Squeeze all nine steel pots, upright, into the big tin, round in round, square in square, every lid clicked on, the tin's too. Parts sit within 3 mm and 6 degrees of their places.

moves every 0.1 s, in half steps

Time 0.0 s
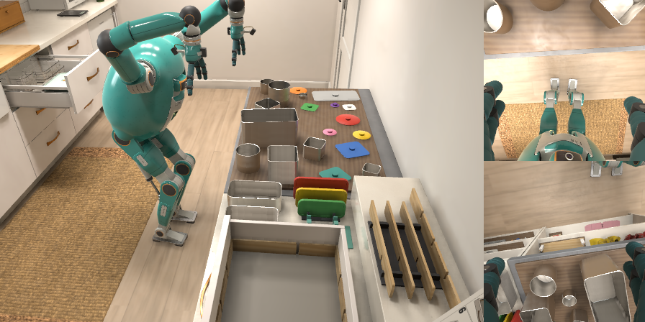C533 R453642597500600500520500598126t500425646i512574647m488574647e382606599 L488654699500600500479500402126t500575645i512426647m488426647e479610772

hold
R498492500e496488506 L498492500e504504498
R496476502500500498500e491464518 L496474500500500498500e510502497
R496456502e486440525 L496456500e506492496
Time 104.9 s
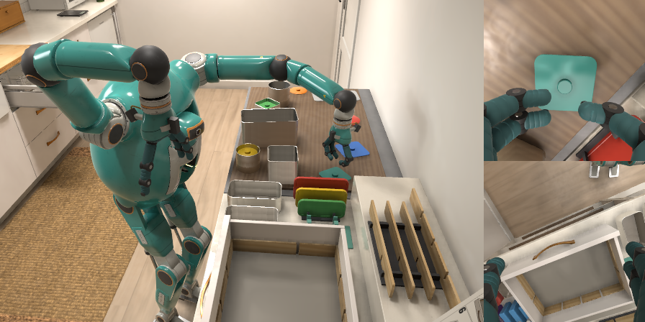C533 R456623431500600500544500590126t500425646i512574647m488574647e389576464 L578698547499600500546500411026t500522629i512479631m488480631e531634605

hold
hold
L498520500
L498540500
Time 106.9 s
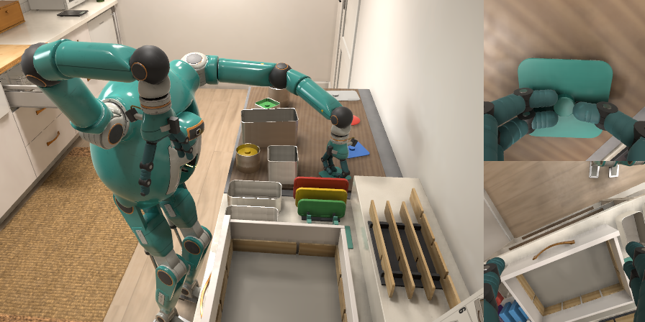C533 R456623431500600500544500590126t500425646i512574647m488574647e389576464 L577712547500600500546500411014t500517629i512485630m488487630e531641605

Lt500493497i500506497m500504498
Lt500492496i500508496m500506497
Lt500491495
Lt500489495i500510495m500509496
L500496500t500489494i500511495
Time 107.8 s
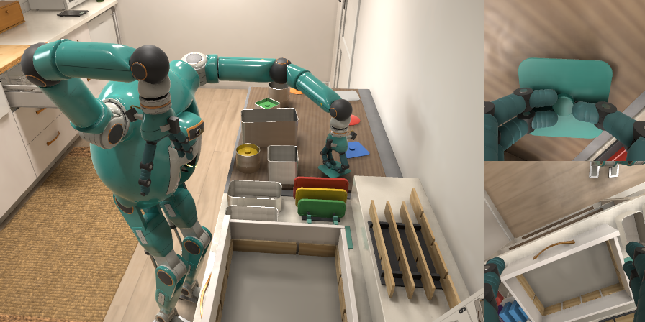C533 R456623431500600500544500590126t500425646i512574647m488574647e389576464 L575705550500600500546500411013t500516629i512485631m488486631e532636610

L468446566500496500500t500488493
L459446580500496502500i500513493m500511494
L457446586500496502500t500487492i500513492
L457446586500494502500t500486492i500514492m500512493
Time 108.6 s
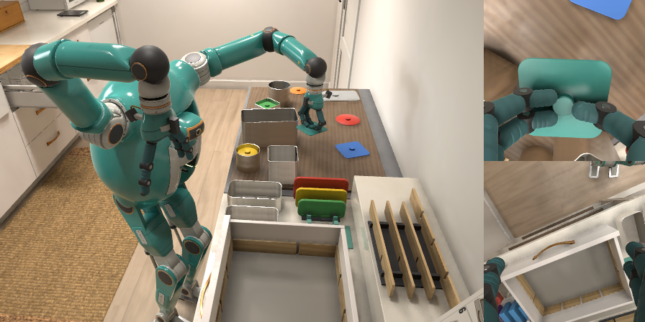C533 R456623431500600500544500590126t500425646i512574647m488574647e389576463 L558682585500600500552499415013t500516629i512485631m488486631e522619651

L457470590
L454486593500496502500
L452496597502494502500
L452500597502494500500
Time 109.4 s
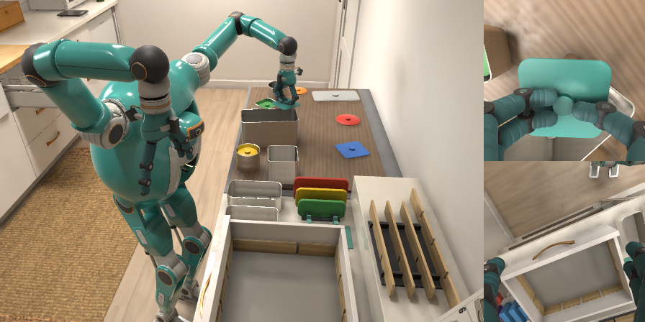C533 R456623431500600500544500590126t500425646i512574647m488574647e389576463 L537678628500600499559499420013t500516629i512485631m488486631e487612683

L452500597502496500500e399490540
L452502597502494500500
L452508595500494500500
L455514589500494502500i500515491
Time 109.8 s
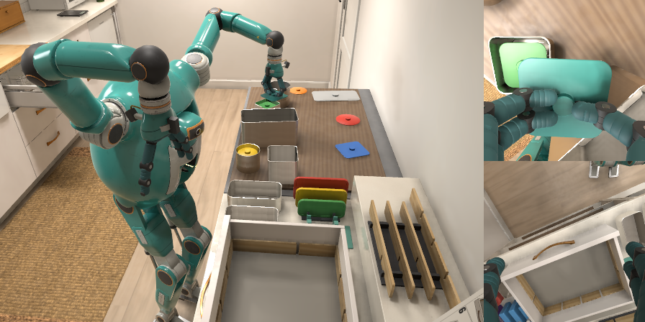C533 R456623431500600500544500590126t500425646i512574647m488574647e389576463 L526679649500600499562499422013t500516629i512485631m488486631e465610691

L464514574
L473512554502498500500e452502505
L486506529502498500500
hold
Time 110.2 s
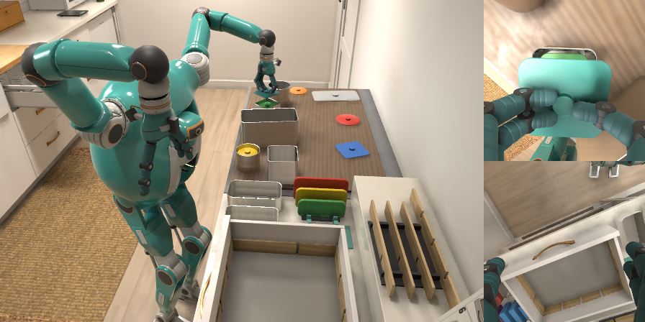C533 R456623431501600500544500590126t500425646i512574647m488574647e389575464 L520681661500600500564500423013t500516629i512485631m488486631e453609692

hold
hold
hold
hold
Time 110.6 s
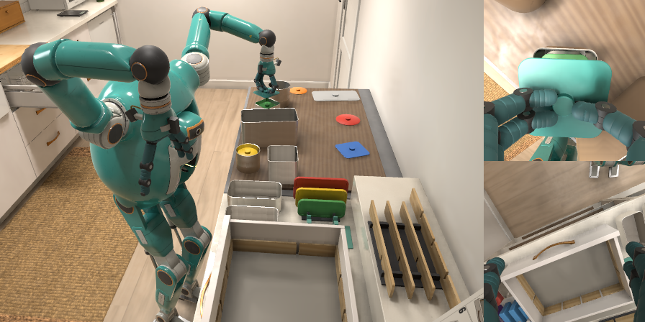C533 R456623431500600500544500590126t500425646i512574647m488574647e389575464 L520681661500600500564500423013t500516629i512485631m488486631e453609692

L502516502
L506532504
L506538504
L504538504
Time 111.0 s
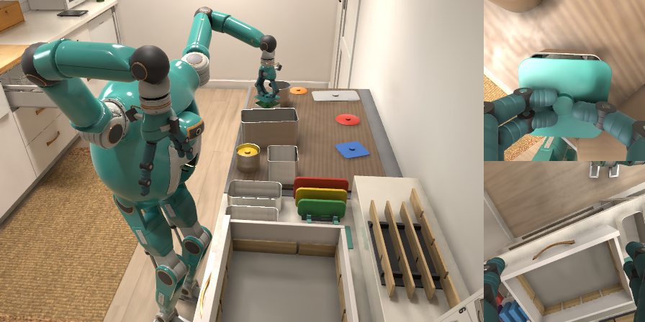C533 R456623431500600500544500590126t500425646i512574647m488574647e389575464 L521688662499600500564500423013t500516629i512485631m488486631e455609692

L502532502
L502522502
L500516500
L500514500
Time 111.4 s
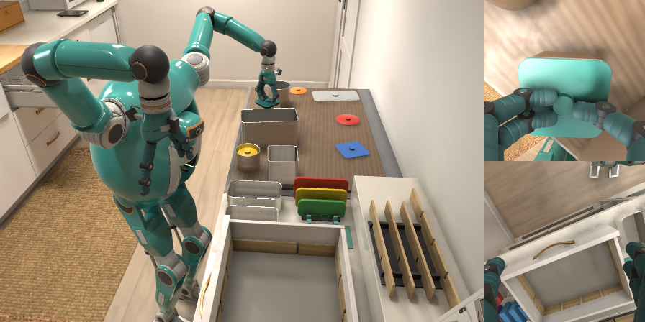C533 R456623431500600500544500590126t500425646i512574647m488574647e389575464 L522693662500600500564500423013t500516629i512485631m488486631e457609691

L500516500
L500516500
L500518500
L500524500
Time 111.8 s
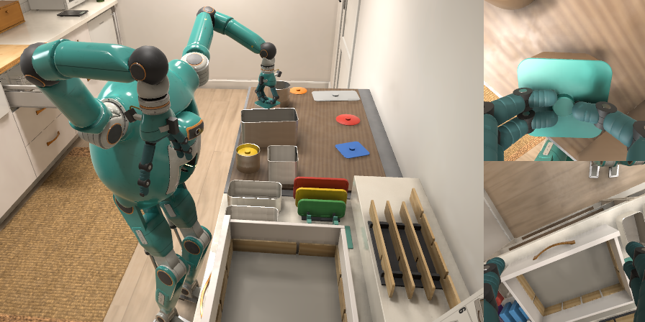C533 R455623431501600500544500590126t500425646i512574647m488574647e389575464 L522695662500600500564500424013t500516629i512485630m488486630e458609691

L500530500t500486491i500514493
L500534500
hold
hold
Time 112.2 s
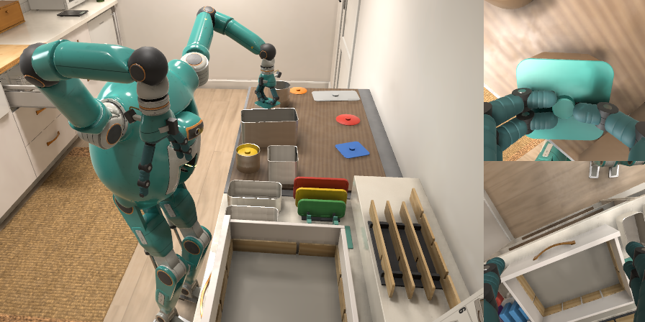C533 R455624430500600500544500590126t500425646i512574647m488574647e389575464 L522695662501600501564500424014t500517627i512485628m488486628e459609691

L500516500e502508502
L500504500
L500488498
L500470496
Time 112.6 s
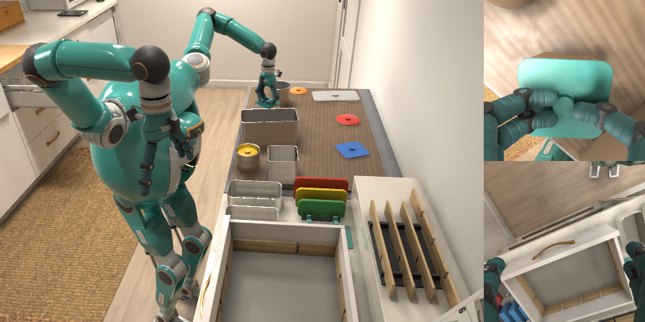C533 R456623431500600500544500590126t500425646i512574647m488574647e389576463 L522694662499600500564501423013t500516629i512485631m488487630e458610691

L501446486500502498500
L501430476500504498500
L504416464500506500500e502504502
L505410456500506502500e514508503
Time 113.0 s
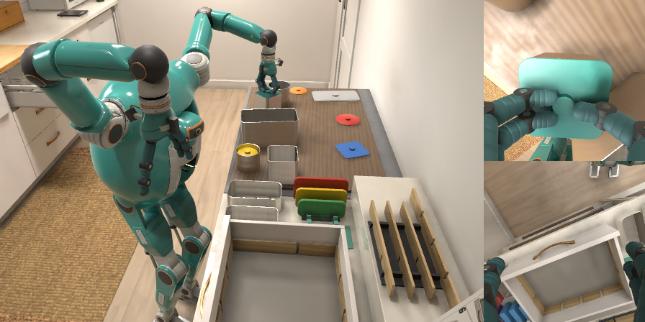C533 R456623431501600500544500590126t500425646i512574647m488574647e389575464 L522677656500600500562500421013t500516629i512485631m488487631e456609691

L505414456500506502500
L504426458500506500500
L502442458500506500500
L503460456498506500500i500514492m500512493
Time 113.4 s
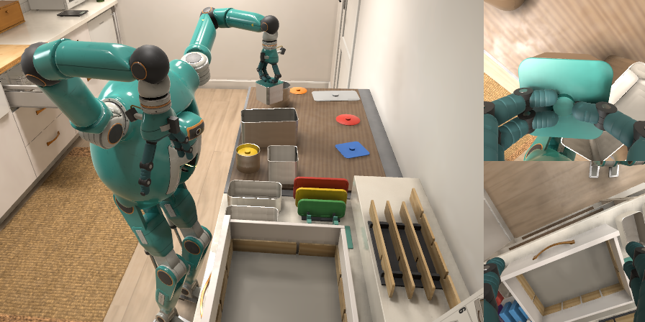C533 R456623431500600500544500590126t500425646i512574647m488574647e389575464 L522663647500600500558500418013t500516629i512485631m488487631e461610691

L505476446498508500500
L506488434500510502500
L507496418500512502500
L506500404500514500500
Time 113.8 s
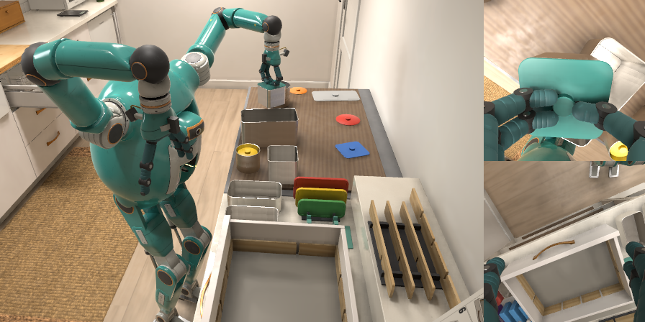C533 R456623431500600500544500590126t500425646i512574647m488574647e389575464 L524660631500600500551500414013t500516629i512485631m488487631e473609688

L506500398500514500500
L506500396498514500500
L506498396498516500500
L506498396500516500500
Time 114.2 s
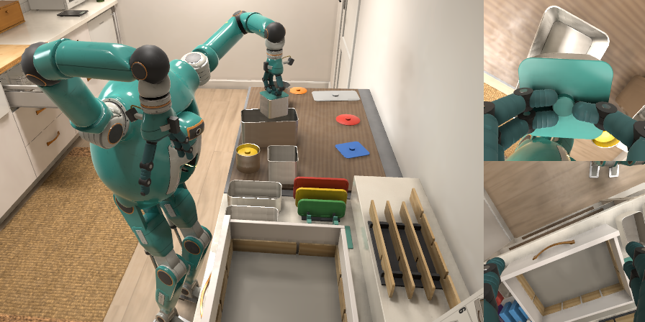C533 R456623431500600500544500590126t500425646i512574647m488574647e389575464 L525661608500600500541500409013t500516629i512485631m488487631e495611679

L506498396500514500500e586506427
L508500396498514500500e579502422
L506500396498516500500e573504416
L506504398500516500500e567506410
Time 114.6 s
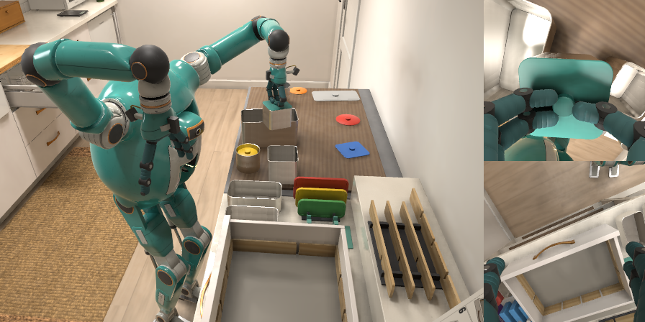C533 R456623431500600500544500590126t500425646i512574647m488574647e389575464 L526661585500600500530500405013t500516629i512485631m488487631e513612661

L508506398500516500500e560508405
L506506398498514500500e550508405
L506506396498514500500e540506404
L506508400500514500500e532506404
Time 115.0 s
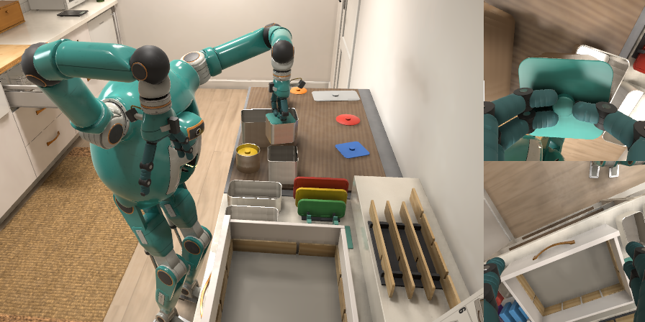C533 R456623431500600500544500590126t500425646i512574647m488574647e389575464 L528663562499600500519500402013t500516629i512485631m488487631e525614639

L505506408498514498500e523506411
L505510420498512500500e517508423
L504504436500510500500
L503500454500508498500
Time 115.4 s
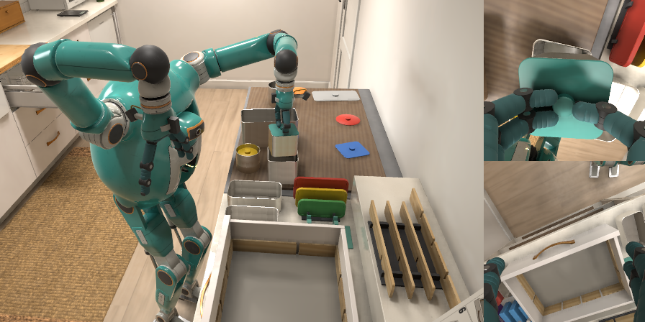C533 R456623431500600500544500590126t500425646i512574647m488574647e389575464 L529664546500600501510501401013t500516629i512485631m488487631e529615621

L501502476
L500498494498500500500
hold
L500498502
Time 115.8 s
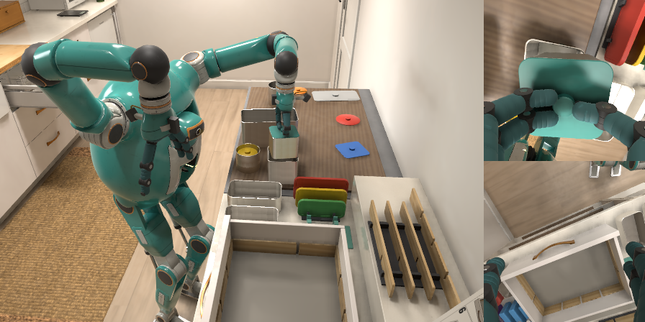C533 R456623431500600500544500590126t500425646i512574647m488574647e389575464 L529664544500600500510500400013t500516629i512485631m488487631e529616618

hold
B499501499
B497506493
B494514485
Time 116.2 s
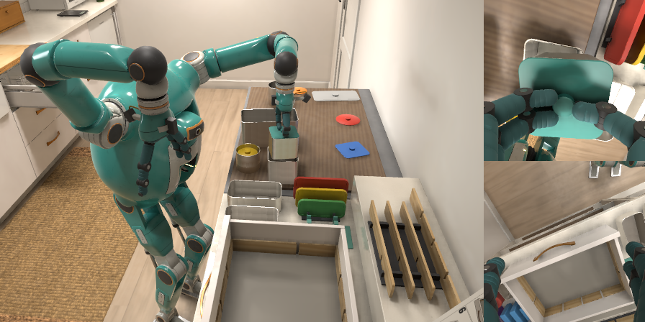C533 R454624431500600500545500589126t500425646i512574647m488574647e388575465 L529665544500600500508500400013t500516629i512485631m488487631e529616619

B491522478
B489528473
B488531469
B488531469
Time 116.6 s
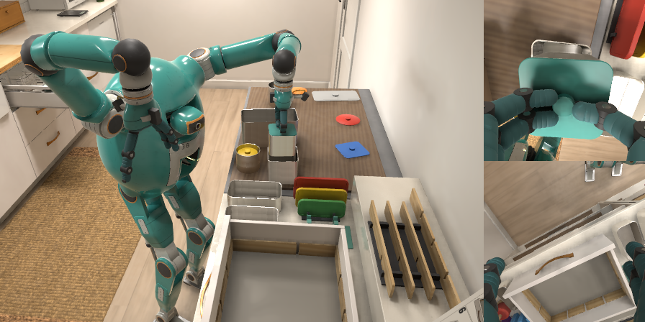C533 R444623443501600500552500585126t500425646i512574647m488574647e382575479 L528664548500600500500500400013t500516629i512485631m488487631e534616622

Lt500486492i500514491m500513492 B489528472
B491522477
B494515483
B497507492
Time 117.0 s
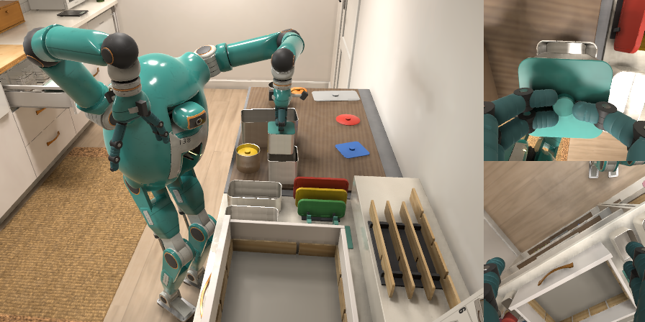C533 R437623451501600499558500582126t500425646i512574647m488574647e376575493 L527664551500600500493500400013t500516629i512485631m488487631e539616624

hold
hold
hold
hold
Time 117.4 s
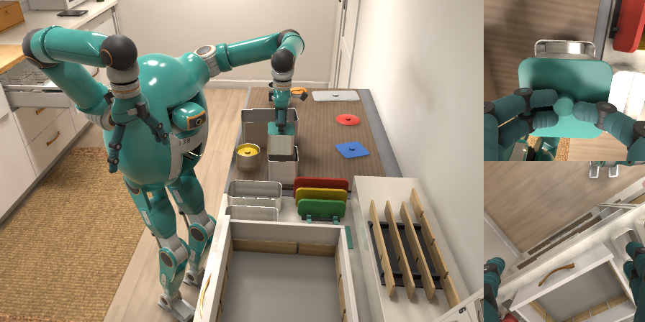C533 R437623450500600500558500582126t500425646i512574647m488574647e376576493 L527665550500600500493500400013t500516629i512485631m488487631e539616624

hold
hold
hold
L502502498
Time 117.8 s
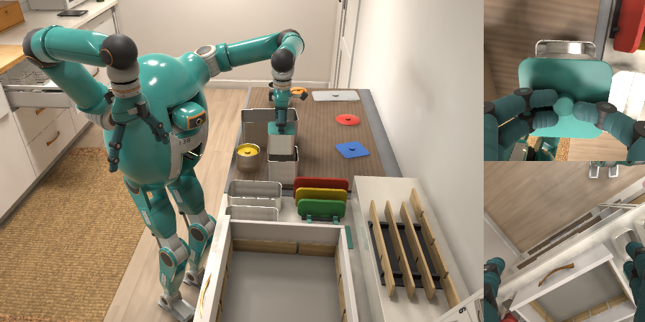C533 R437623450500600500558500582126t500425646i512574647m488574647e376575494 L527665550500600500493500400013t500516629i512485631m488487631e539616624

L504504498
hold
L500500500
hold
L500498500
L502498500
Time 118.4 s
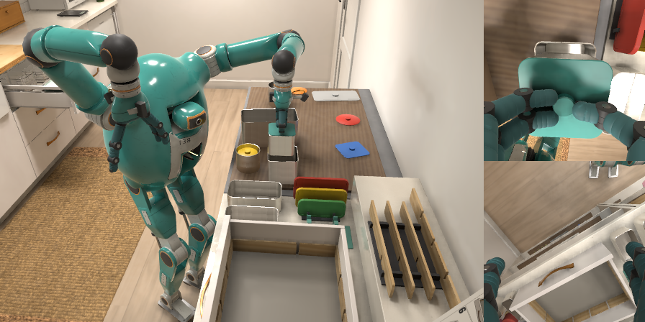C533 R437623451500600500558500582126t500425646i512574647m488574647e376575494 L528665550500600500493500400013t500516629i512485631m488487631e539616624

L506502498500500498500
L510506499500500496500
L508514498
L502522500
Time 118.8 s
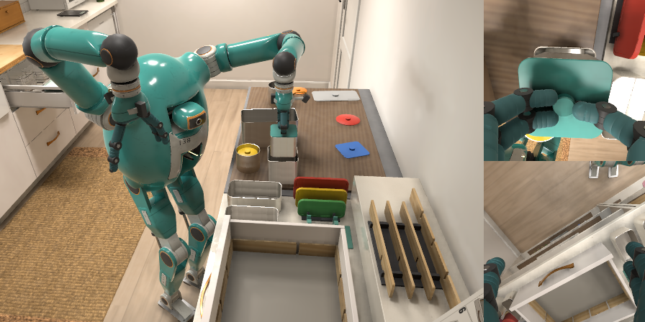C533 R437623451500600500558500582126t500425646i512574647m488574647e376575494 L530667550502600500494500400013t500516629i512485631m488487631e539617624

L500540500
L500556500
L498564502
L498562500
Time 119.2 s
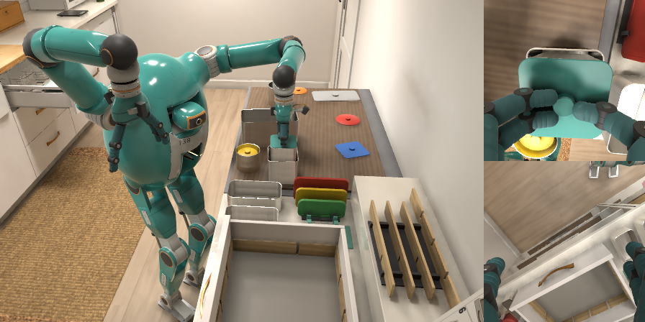C533 R437623451500600500558500582126t500425646i512574647m488574647e376575494 L530679550502600500494500400013t500516629i512485631m488487631e541623624

L500562500
L500558502
L500540502
L500522500
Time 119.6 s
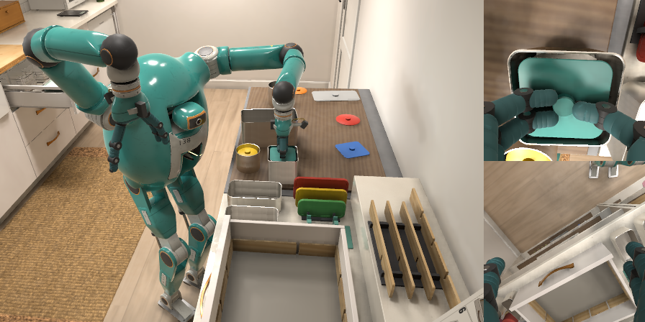C533 R437623451500600500558500582126t500425646i512574647m488574647e376575494 L530691550502600500494500400013t500516629i512485631m488487631e541629624

L498510500
L498504500
L500500500
L500500500
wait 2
L500502500t500493496i500508495m500506496
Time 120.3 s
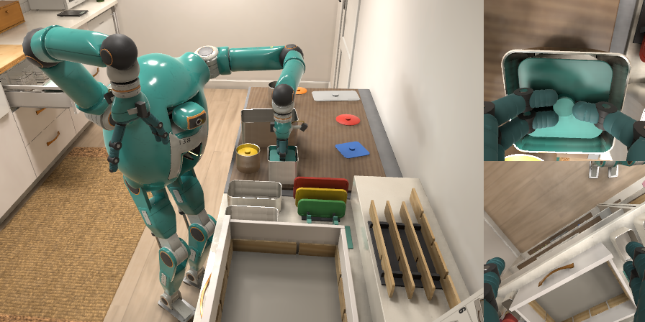C533 R437623451500600500558500582126t500425646i512574647m488574647e376575494 L529693550502600500494500400013t500517629i512485631m488487631e541630624

L500500500t500499500i500501500m500501500
Lt500502500i500498500m500499500
Lt500503500i500497500m500497500
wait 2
L500498500t500503500i500497500m500497500
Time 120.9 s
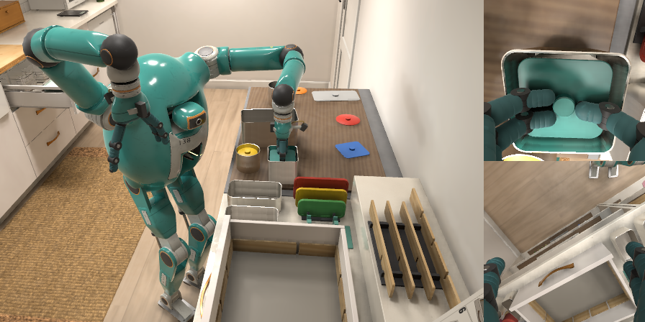C533 R437623451500600500558500582126t500425646i512574647m488574647e376575494 L529693550502600500494500400019t500519629i512483631m488485631e541630624

L500492500t500501500i500498500m500496500
L502480500t500503500i500496500m500495500
L504466500
L510462505502498500500
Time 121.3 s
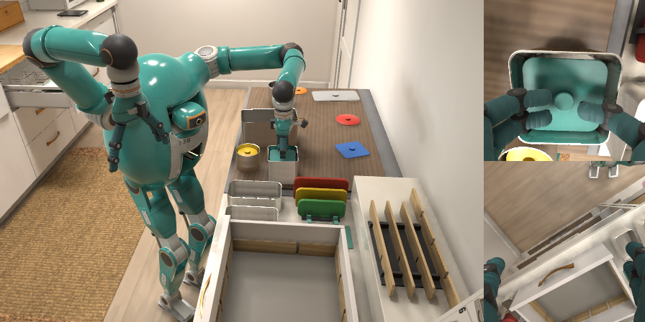C533 R437623451500600500558500582126t500425646i512574647m488574647e376575494 L530689550502600500494500400025t500522629i512480631m488480631e541628624

L519468511500496500500
L535478520500496500500
L556492531500494500500
L572504540500490502500
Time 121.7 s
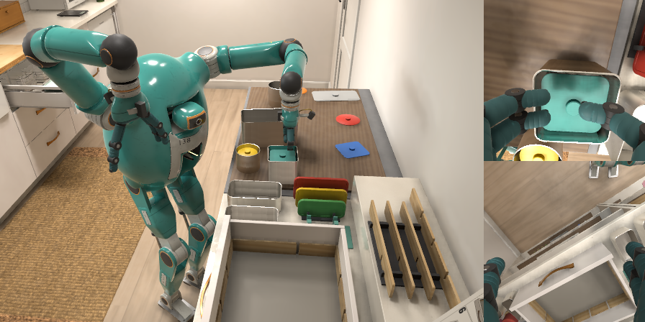C533 R436623451500600500558500582126t500425646i512574647m488574647e376575494 L538684554502600500497500400027t500522629i512479631m488479631e542626629

L581510547500488502500e501500546
L587516549500488500500e500500542
L587518549500490500500
L587520549500490500500
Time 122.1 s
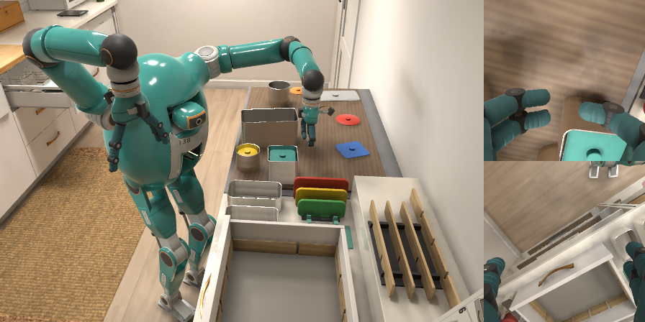C533 R436623451500600500558500582126t500425646i512574647m488574647e376575494 L556687565500600500506500400027t500522629i512479631m488479631e542627638

L587522549500488500500
L587522547500488500500
L585520549500488498500
L585520549500488498500
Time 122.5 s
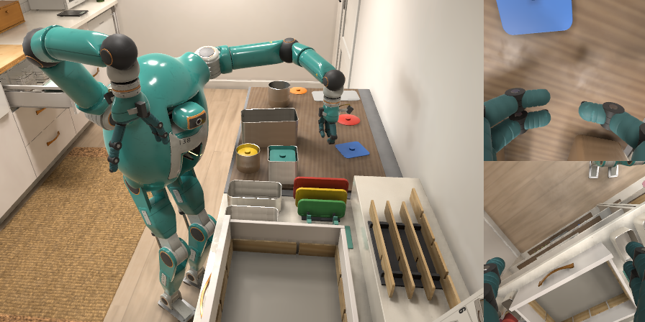C533 R437623451500600500558500582126t500425646i512574647m488574647e376575494 L575692576500600500515500401027t500522629i512478631m488479631e542630642

L587520549500490498500
L585520547500490498500
L582520545502488498500
L572518540502490498500
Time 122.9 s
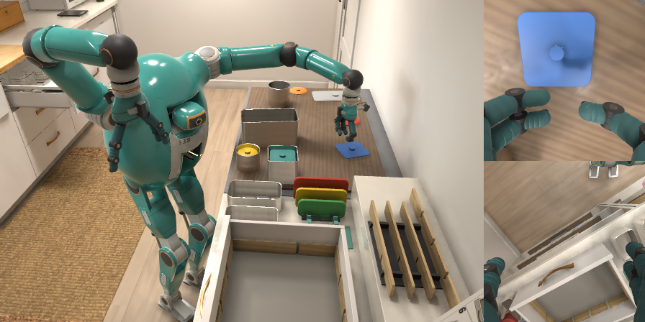C533 R437623451500600500558500582126t500425646i512574647m488574647e376575494 L594696586500600500523500403027t500522629i512478631m488479631e542634640

L556514531500494498500
L537508520500496498500
hold
L504500500
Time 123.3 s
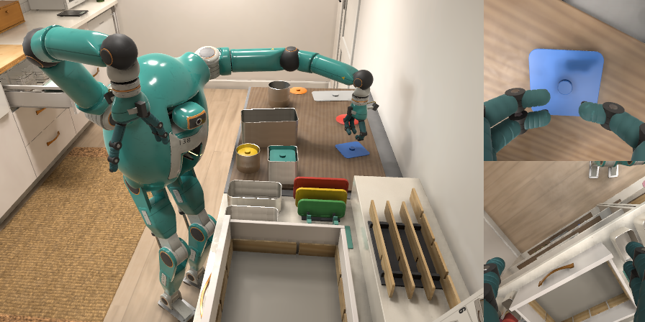C533 R437623451500600500558500582126t500425646i512574647m488574647e376575494 L602698591500600500526500404027t500522629i512478631m488479631e542636635

hold
hold
L498518500
L496538500
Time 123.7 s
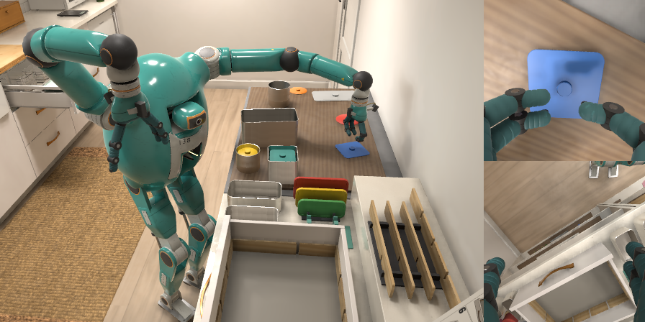C533 R436623451500600500558500582126t500425646i512574647m488574647e376575494 L602701591501600500527500404027t500522629i512478631m488479631e542636635

L496554500
L498554498
L498544500
L500528500
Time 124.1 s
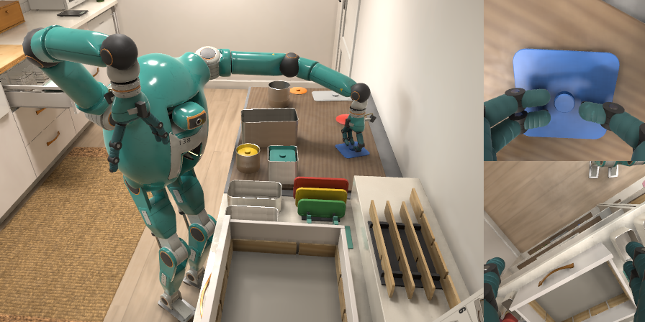C533 R437623451500600500558500582126t500425646i512574647m488574647e376575494 L602711591500600500527500404027t500522629i512478631m488479631e542642635

hold
L500504500
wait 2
Lt500494501i500505500m500504500
Lm500505500
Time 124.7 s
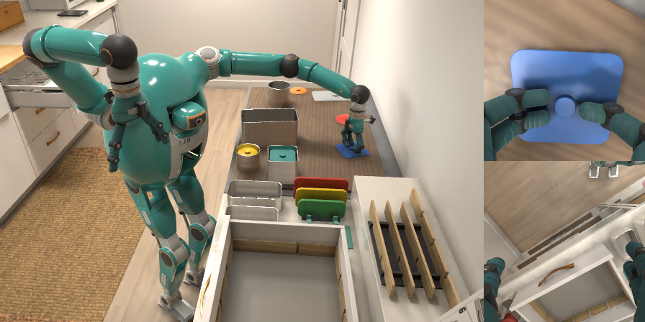C533 R437623451500600500558500582126t500425646i512574647m488574647e376575494 L602712591500600500527500404025t500522629i512479631m488480631e542643635

Lt500494500i500506500m500505500
Lt500496500i500506500m500505500
Li500506500m500505500
Lt500503500i500501500m500505500
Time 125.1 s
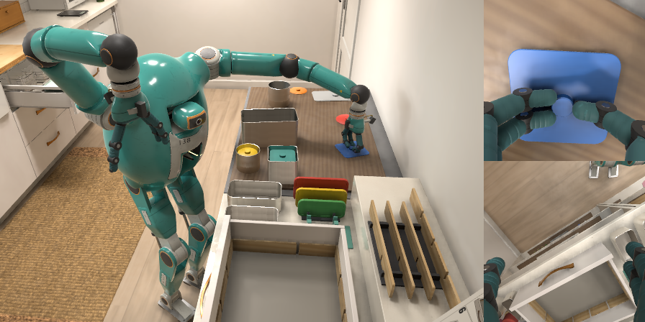C533 R437623451500600500558500582126t500425646i512574647m488574647e376575494 L602712591500600500527500404014t500516630i512485632m488485631e542643635

Lt500499498i500503498m500502499
Lt500492494i500507495m500506496
Lt500488493i500509495m500507495
Lt500491495i500507496m500505496
Lt500490495i500508496m500507496
hold
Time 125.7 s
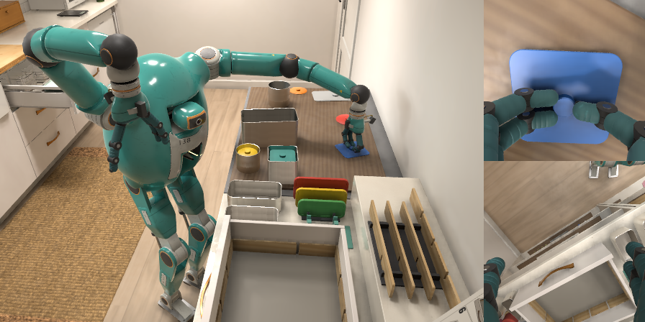C533 R437623451500600500558500582126t500425646i512574647m488574647e376575494 L602712591501600500527500404013t500517629i512486631m488486631e542643635

Lt500489494i500510495m500509495
Lt500488494i500511495
Lm500510495
L500496500t500488493i500511494m500510494
L498480498500498502500i500512494m500511494
L492462496500496502500t500487493
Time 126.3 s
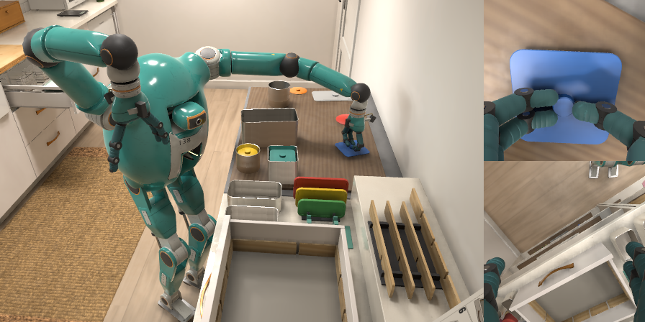C533 R437623451500600500558500582126t500425646i512574647m488574647e376575494 L602709590500600500528500404013t500516629i512486631m488486631e542642635

L479454487500490500500
L463456478498482500500i500512493m500511493
L448458469498474500500t500486491i500514492m500513492
L436462462500468500500
